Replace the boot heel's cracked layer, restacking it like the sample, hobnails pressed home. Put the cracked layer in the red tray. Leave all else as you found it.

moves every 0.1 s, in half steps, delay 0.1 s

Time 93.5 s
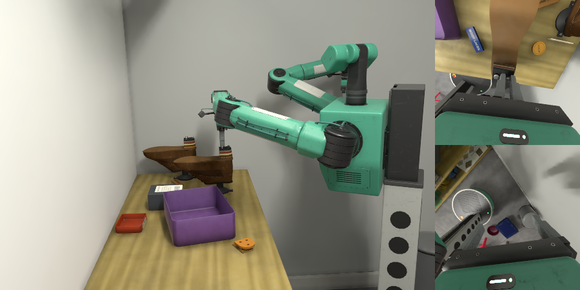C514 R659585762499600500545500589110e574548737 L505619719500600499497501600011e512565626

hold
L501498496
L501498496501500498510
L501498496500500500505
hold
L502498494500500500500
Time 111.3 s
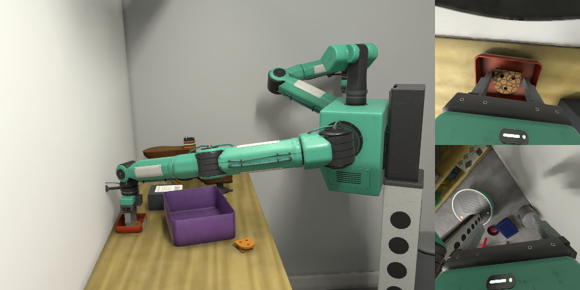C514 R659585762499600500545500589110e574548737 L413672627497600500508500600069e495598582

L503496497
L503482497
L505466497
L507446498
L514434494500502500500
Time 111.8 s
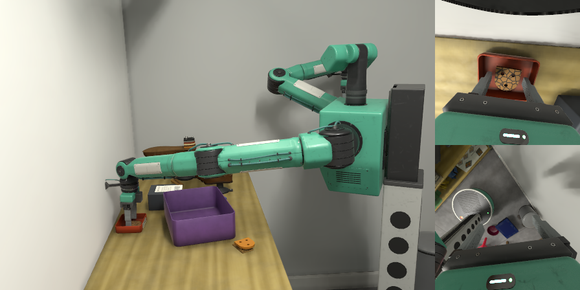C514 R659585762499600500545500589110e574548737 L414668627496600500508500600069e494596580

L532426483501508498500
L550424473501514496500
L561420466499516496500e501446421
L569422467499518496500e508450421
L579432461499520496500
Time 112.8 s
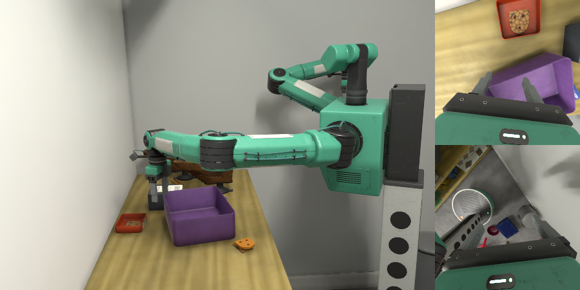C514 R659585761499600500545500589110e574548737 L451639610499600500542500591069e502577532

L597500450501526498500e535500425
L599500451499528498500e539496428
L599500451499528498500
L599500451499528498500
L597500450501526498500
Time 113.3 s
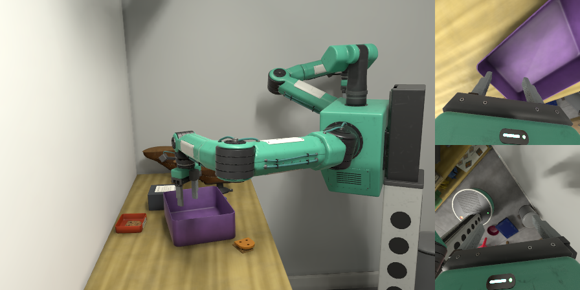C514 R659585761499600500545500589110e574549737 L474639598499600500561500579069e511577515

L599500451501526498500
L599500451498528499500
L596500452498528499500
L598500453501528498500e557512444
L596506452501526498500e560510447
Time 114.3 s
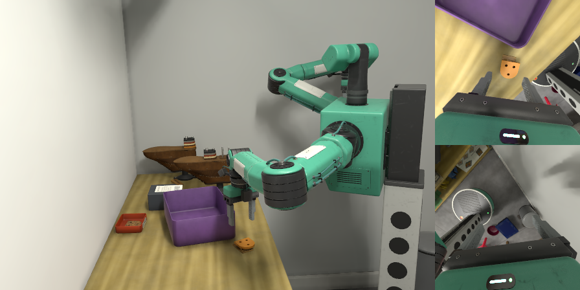C514 R659585761499600500545500589110e573549737 L518652577500600500588500547069e538585488

L505546497500502500500
L502522499
hold
L502498501
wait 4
L500498500
hold
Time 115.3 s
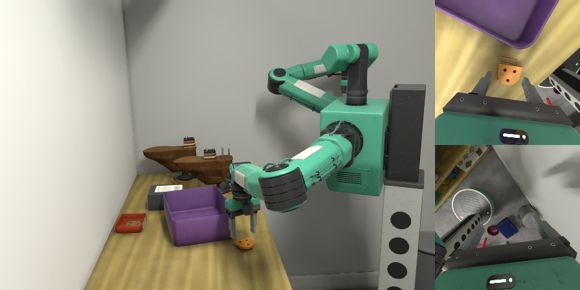C514 R659585761499600500545500589110e573548737 L518661577500600500589500546069e538587488

hold
hold
L503510503
L507520504
L507526504
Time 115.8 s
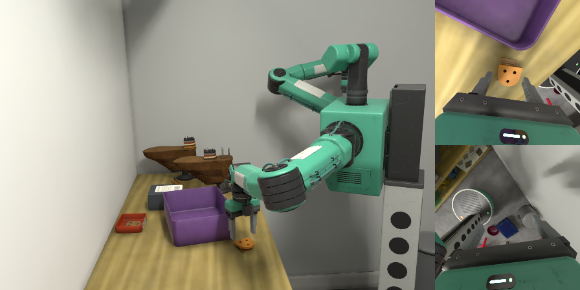C514 R659585761499600500545500589110e573548737 L519662577500600500589500546069e537587489

L505526504
L504526501
L502522499
hold
L502502501
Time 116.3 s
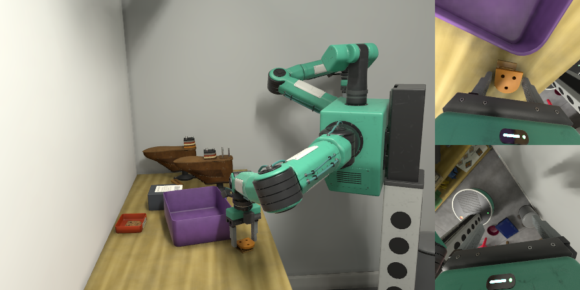C514 R659585761499600500545500589110e573548737 L519669578500600500589500546069e535588490

hold
hold
L502498501500500500460
L502498501500500500460
L502498501500500500460
L502498501500500500490
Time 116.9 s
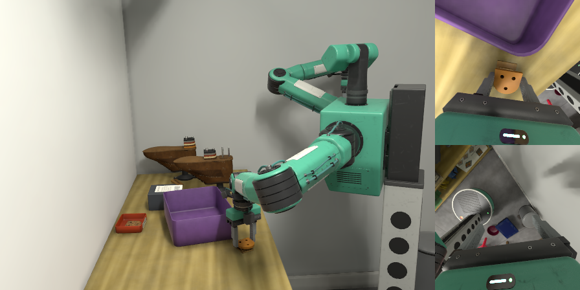C514 R659585761499600500545500589110e573548737 L519669578500600500589500546057e535588490

L502498499500500500490
L502498499500500500490
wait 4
L502480501
L502460501
L502442501
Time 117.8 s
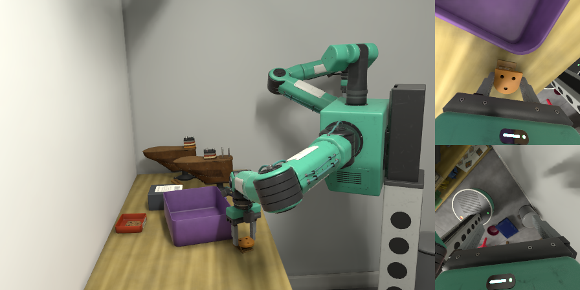C514 R659585761500600500545500589110e573548737 L519667578500600500589500546057e535588490

L502430501
L501412504500498500500
L500402513
Re498504499 L498406535500492500500e465474527
L491418562500486500500
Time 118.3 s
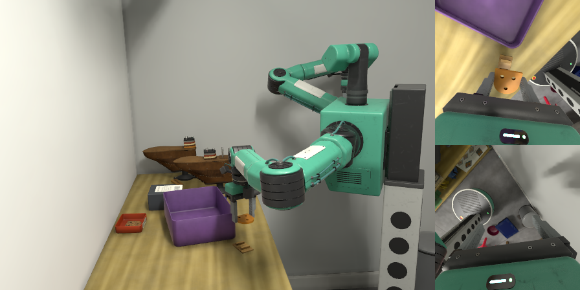C514 R659585761499600500545500589110e573548737 L519645580500600500588500547057e537585488

L486438586498480499500
L488460601498476499500
L487472605500476500500
L487472605502476501500e426464605
L487472605502476501500e436464606
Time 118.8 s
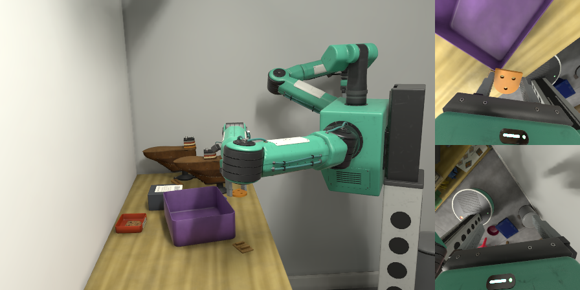C514 R659585761500600500545500589110e573549737 L514632604500600499577500564057e516576509

L487472605502476501500e446468609
L487472605502476501500e455472607
L487470605502474501500e463472608
L487470605502476501500e470474606
L487472603500476500500
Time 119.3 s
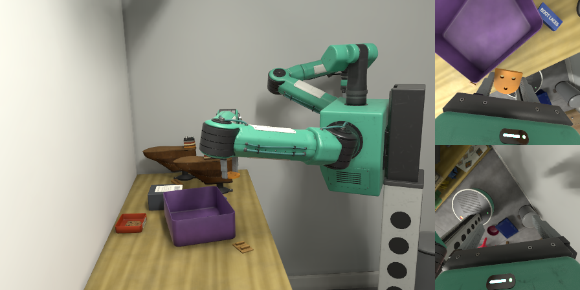C514 R659585762499600500545500589110e574549737 L510625633500600500560500580057e501567538

L485472602500476500500
L485472602502476501500
L485472602501476502500
L485472602501476502500e502482603
L487472605502476501500e508480603
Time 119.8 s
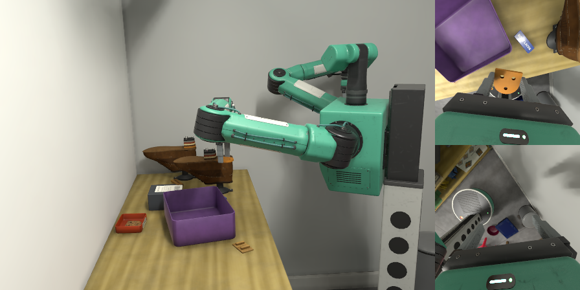C514 R659585762499600500545500589110e574548737 L505618661500600499540500592057e497562566

L487472603502476501500
L485474602501476502500
L483478604502476501500
L483488604502476501500
L484496602501474502500
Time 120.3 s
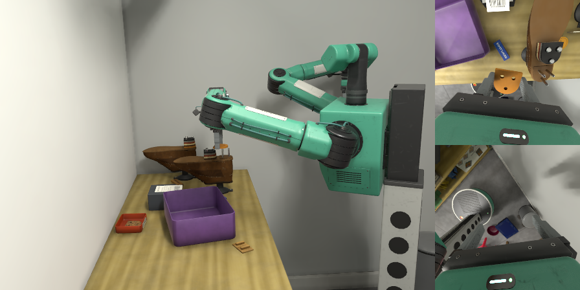C514 R659585762499600500545500589110e574548737 L500612690501600500519500598057e500558594

L484500600501476502500
L486502594502478501500
L488502572502482501500
L492502548501488502500
L494500519
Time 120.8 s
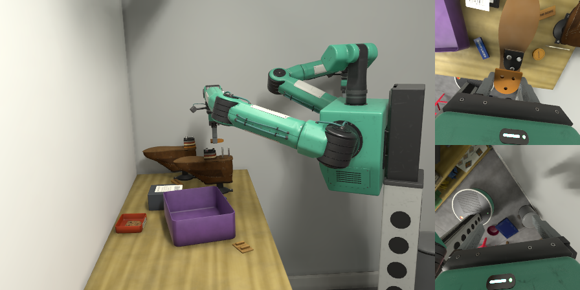C514 R659585762499600500545500589110e574548737 L496612715500600500498500600057e511561623

hold
L499498496500500500500
hold
hold
hold
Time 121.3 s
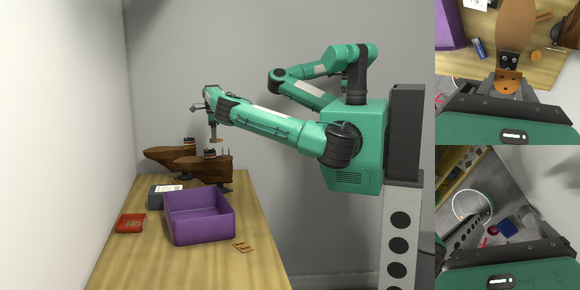C514 R659585762499600500545500589110e574548737 L495613716500600500497500600057e512561624

hold
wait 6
L502498494
hold
hold
L501496496
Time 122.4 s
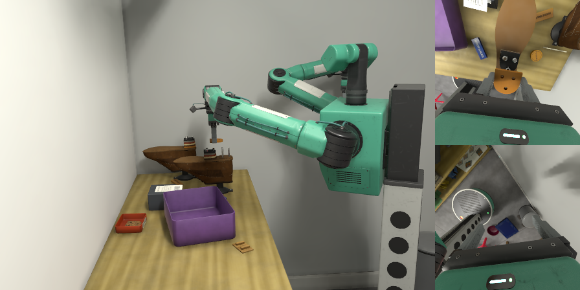C514 R659585762499600500545500589110e574548737 L495613715500600500497500600057e512561624

hold
L503498497
L516506496
L532514497
L545518497
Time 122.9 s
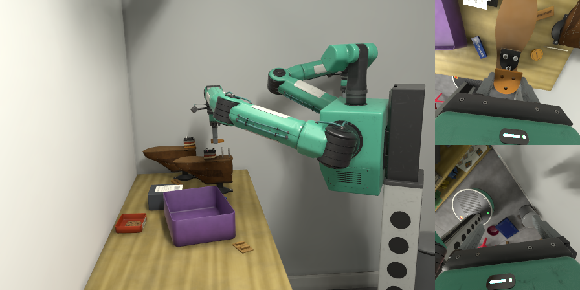C514 R659585762499600500545500589110e574548737 L498614715500600500497500600057e512561623

L547520498e501500498
L532516497
L516512496
L505512497
L501512496
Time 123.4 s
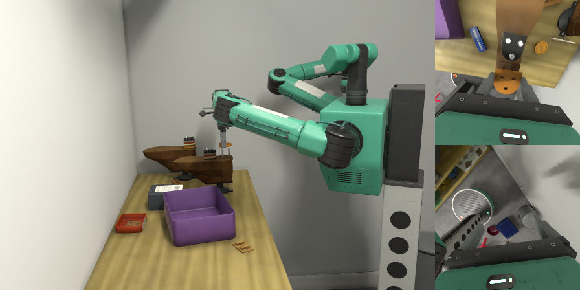C514 R659585762499600500545500589110e574548737 L506619716500600500497500600057e511562623

L501510496
L501510496
hold
hold
hold
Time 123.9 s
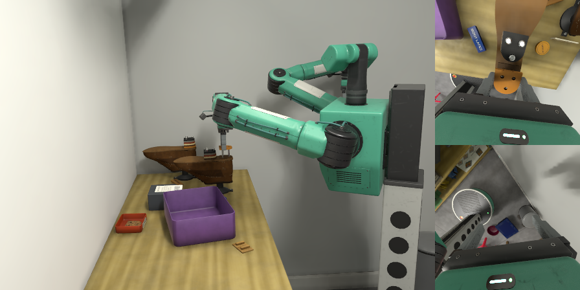C514 R659585762499600500545500589110e574548737 L506621715500600500497500600057e511563623

L501510498
L501522498
L501530498
L501532496
L501530496
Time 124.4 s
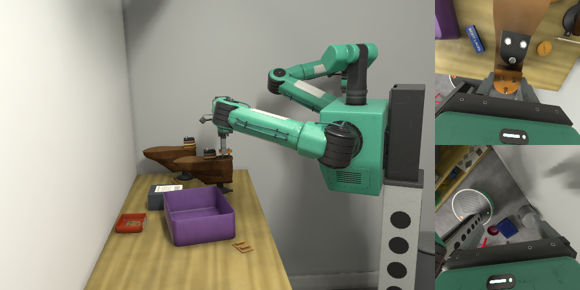C514 R659585762499600500545500589110e574548737 L506627716500600500497500600057e510565623

L501524496
L501514496
hold
hold
L501498498500500500513
hold
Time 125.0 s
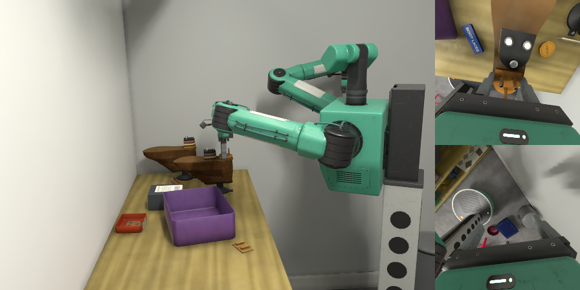C514 R659585762499600500545500589110e574548737 L506631715500600500497500600057e510568623

hold
hold
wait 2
L490492497
L478486497
L459486496
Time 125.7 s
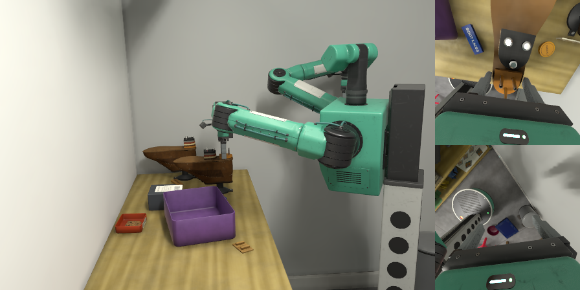C514 R659585762499600500545500589110e574548737 L505631716500600499497501600070e510568623

L445492496
L445498496
L451504496
L463508497
L474510496
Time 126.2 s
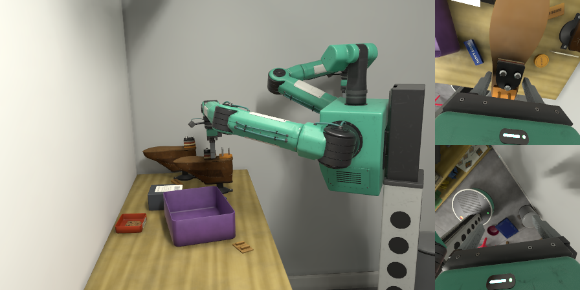C514 R659585762499600500545500589110e574548737 L492630715500600499497501600070e510570624

L487506496
hold
hold
hold
L501498496500500500460
L501498496500500500460
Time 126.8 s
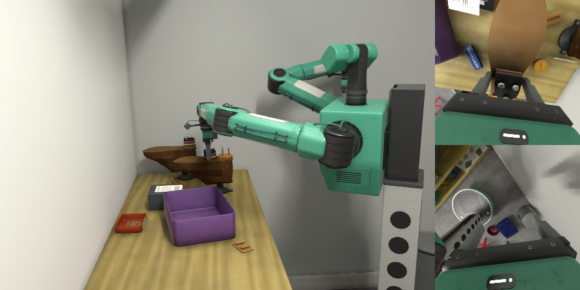C514 R659585762499600500545500589110e574548737 L488631715500600499498501600070e510571624

L501498498502500501460
hold
hold
L501498496500500500460
L501498496500500500490
L501498496500500500490
L501498496500500500490
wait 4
L501486496
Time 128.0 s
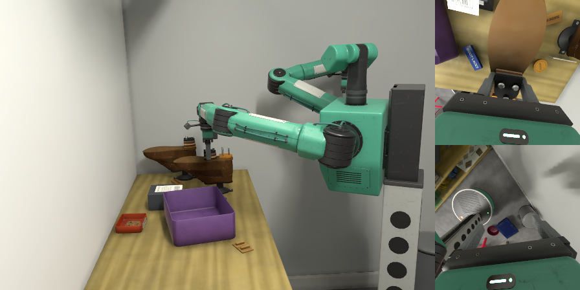C514 R659585762499600500545500589110e574548737 L488631715500600500498500600055e510571624

L501474496
L503462497
L503456497
L502452499
L505452497
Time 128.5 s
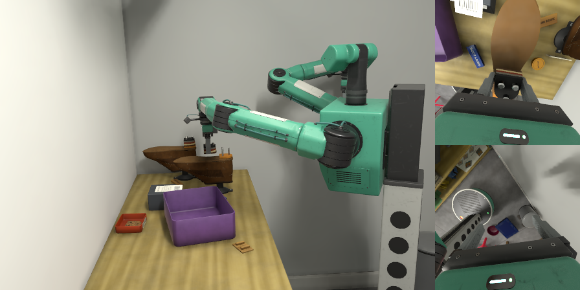C514 R659585762499600500545500589110e574548737 L488623715500600500497500600055e510568624

L520462498
L532472497
L540484498
L545492497
L547498498
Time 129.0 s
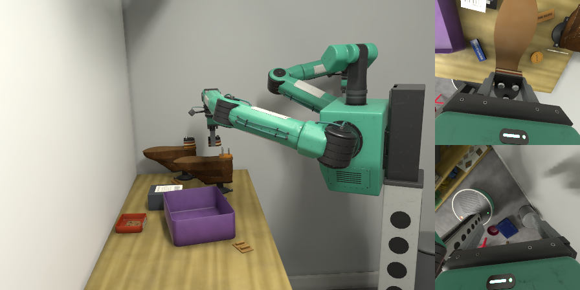C514 R659585762499600500545500589110e574548737 L497616715500600500498500600055e511563623

L547498498
L540500498
L532500497
L520504498
L511508497
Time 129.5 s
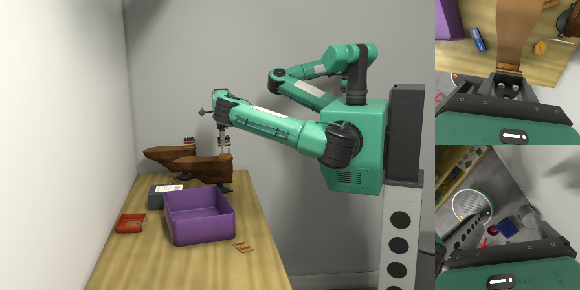C514 R659585762499600500545500589110e574548737 L505617716500600500498500600055e511562622

L505510497
L501510496
L499510496
L501510496
hold
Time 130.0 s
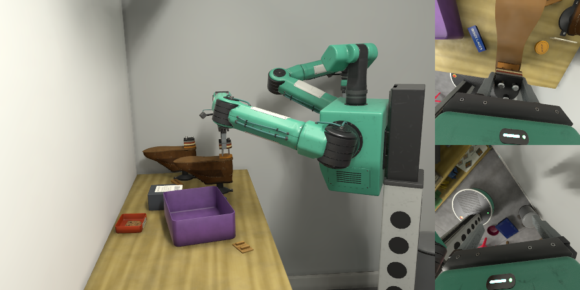C514 R659585762499600500545500589110e574548737 L506621715500600500498500600055e510563622

hold
hold
L501504498e504500507
L501512498
L501516496
L501518496
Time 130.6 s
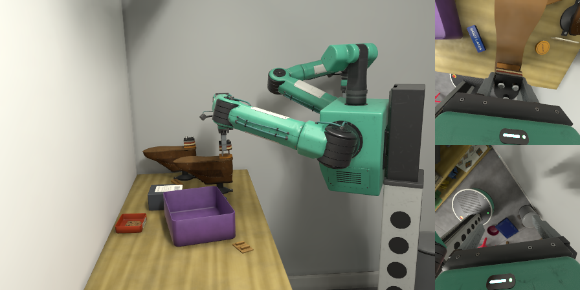C514 R659585762499600500545500589110e574548737 L506622716500600500498500600055e511563623

L501518496
L501516498
L501516498
L501514496
L501506496
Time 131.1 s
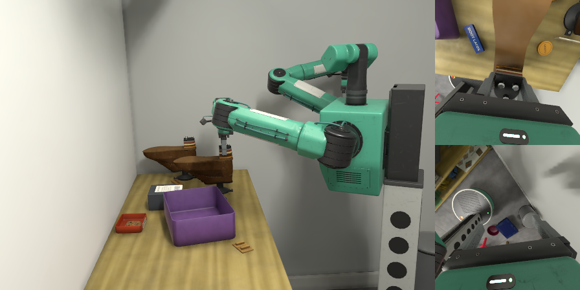C514 R659585762499600500545500589110e574548737 L506628716500600500498500600055e510566623

hold
hold
L502498499500500500510
L501500498500500500509
L501498496
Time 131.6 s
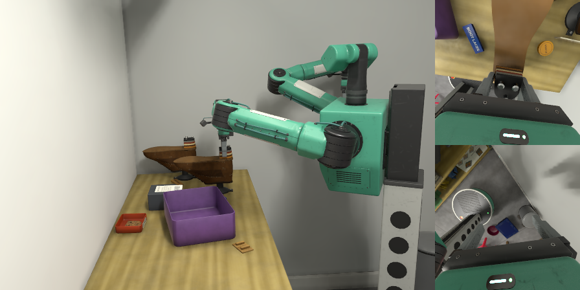C514 R659585762499600500545500589110e574548737 L506629716500600500498500600065e510567623

L501498496
L501492496
L501482498
L503466497
L507448496
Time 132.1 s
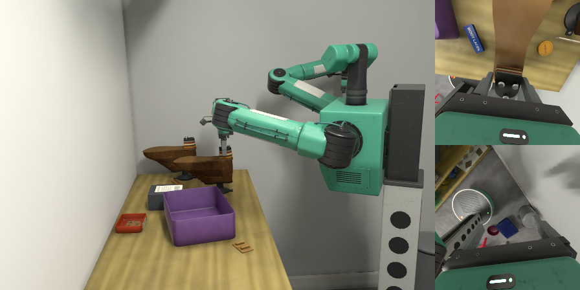C514 R659585762499600500545500589110e574548737 L506627716500600500498500600064e510566623

L509442497
L511454497
L511470497
hold
hold
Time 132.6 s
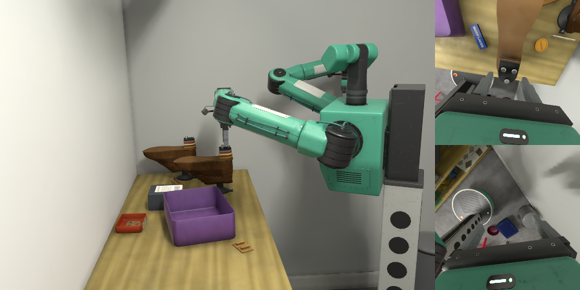C514 R659585762499600500545500589110e574548737 L509616716500600500498500600064e511560622

L501498496
hold
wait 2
L499498498500500500460
L499498498500500500460
L501498496500500500460
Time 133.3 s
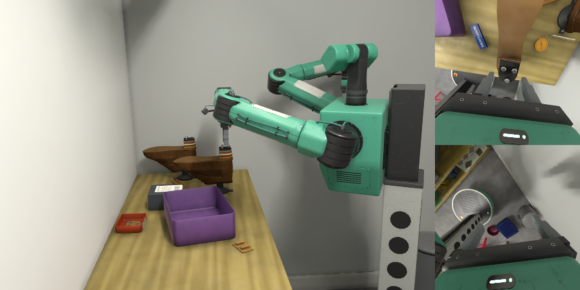C514 R659585762499600500545500589110e574548737 L508616716500600500498500600050e512560623

L503498497500500500472
hold
hold
L505500497
L517502499
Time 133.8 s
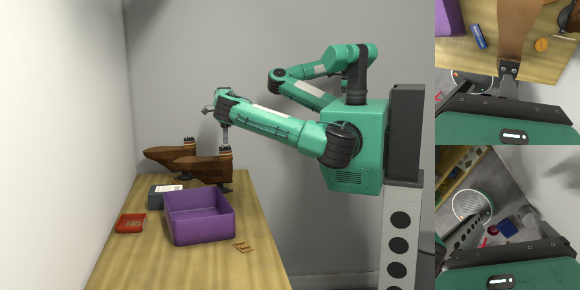C514 R659585762499600500545500589110e574548737 L509616716500600500498500600000e512560623

L523504499
L515510498
L505518497
L499528496
L501530496
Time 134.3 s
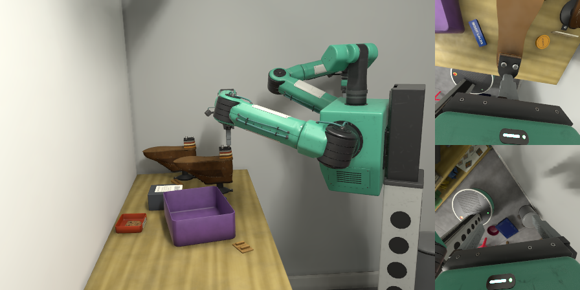C514 R660585762499600500545500589110e574548737 L512618716500600500497500600000e512561623

L501532496
hold
hold
hold
L501508496
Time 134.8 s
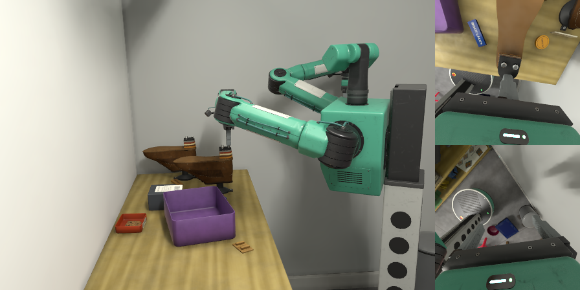C514 R660585761499600500545500589110e573549737 L512618716499600501497499600000e511561623

L495490494
L474486484
L454488473
L463500476
L487514488
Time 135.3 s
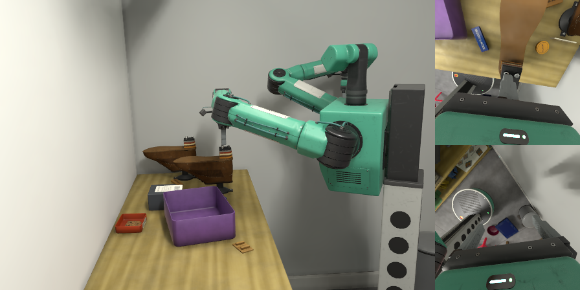C514 R659585762499600500545500589110e574548737 L505617713500600500497500600000e510561620

L501524498
L502530501
L502532499
hold
hold
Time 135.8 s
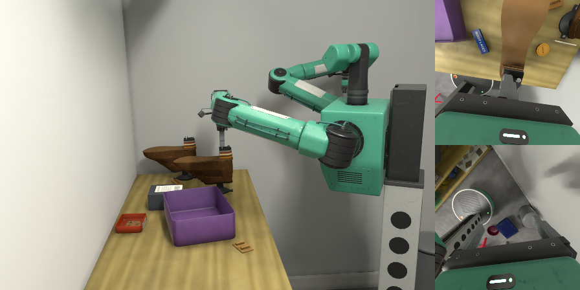C514 R660585761499600500545500589110e573549737 L504618712499600501497499600000e509562619

hold
L502508499
L503488503
L503484524
L503488539
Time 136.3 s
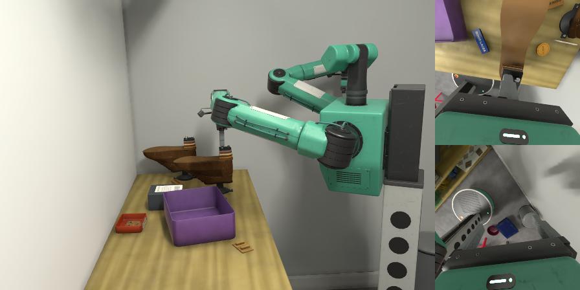C514 R659585762500600500545500589110e573549737 L504617713500600500498500600000e510562620

L504502528
L501514509e509506517
L499524498
L499528496
L501530496
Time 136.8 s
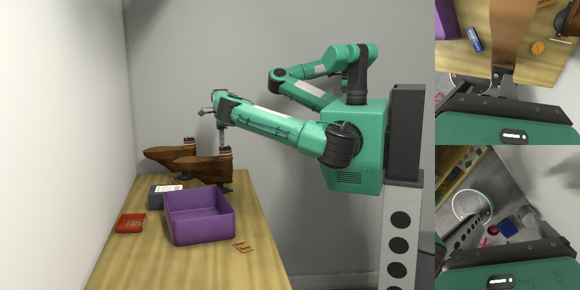C514 R660585761499600500545500589110e574548737 L504618719500600500497500600000e513562626

hold
hold
hold
L501506496
L502486494
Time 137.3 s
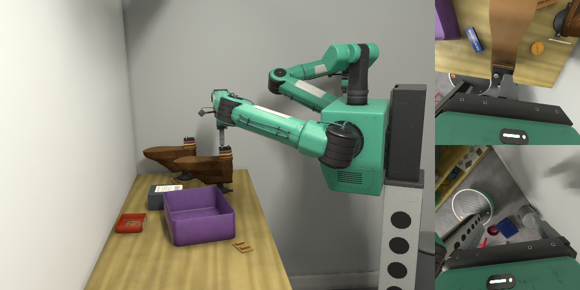C514 R660585762499600500545500589110e573549737 L504618719500600500497500600000e513563626

L502480494
hold
L504492495
hold
L501496498500500500540
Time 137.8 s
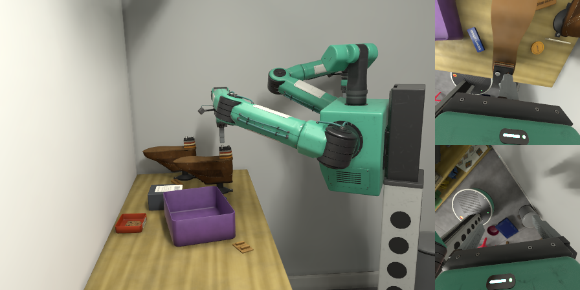C514 R660585762499600500545500589110e574548737 L504615719500600500498500600000e513561626

L504484495500500500540
L509464490500500500540
L515440486502500501540
L518426482502500501540
L515434484500500500523
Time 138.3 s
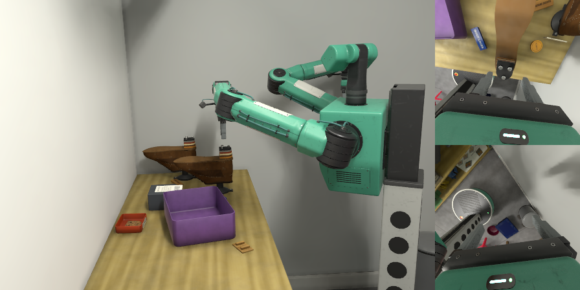C514 R659585762499600500545500589110e574548737 L507604717500600500498500600086e514555624

L512454489
L506476494
hold
hold
hold
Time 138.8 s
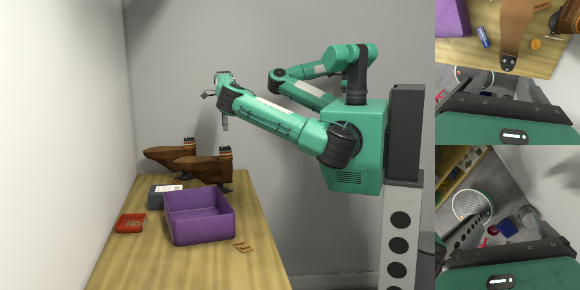C514 R659585762499600500545500589110e574548737 L508598716500600500498500600090e515552623

hold
hold
hold
hold
hold
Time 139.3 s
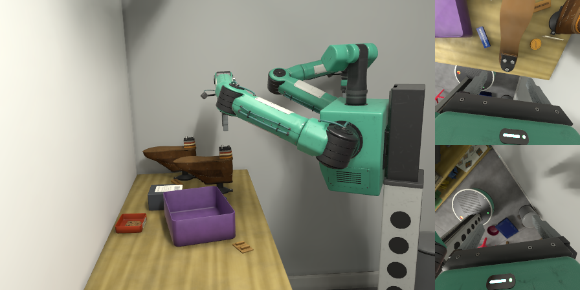C514 R659585762499600500545500589110e574548737 L508598716500600500498500600090e515552623

hold
hold
hold
hold
hold
